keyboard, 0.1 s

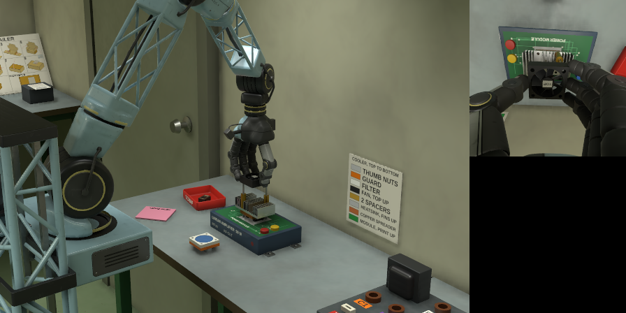R 54 716 1984, 0 100 1, -57 0 82, 55, tips 0 -40 176, 30 38 178, 0 38 178, -30 38 178. Camera 896, 0 32 95, 100 0 0

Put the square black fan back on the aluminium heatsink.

> f4 x15
